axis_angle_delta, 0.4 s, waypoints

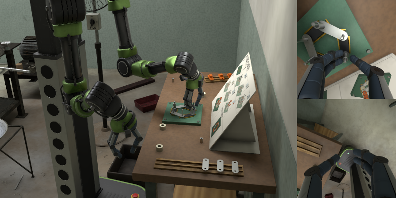R 360 -386 97, 0 0 -100, -77 -64 0, 33, tips 0 -26 145, 12 24 146, -12 24 146. L 475 135 43, 0 0 -100, 50 87 0, 15, tips 0 17 145, 12 -16 146, -12 -16 146. Base. Camera 825 -1350 820, -32 84 -44, 94 35 -3

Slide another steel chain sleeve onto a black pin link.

right position: 0.0 0.0 0.0; gripper: 3.2; thumb: 0.0 0.1 0.0; index: 0.0 0.0 0.0; middle: 0.0 0.0 0.0
left position: 0.2 -0.5 3.4; gripper: 1.6; thumb: 0.0 0.1 0.0; index: 0.0 0.0 0.0; middle: 0.0 0.0 0.0
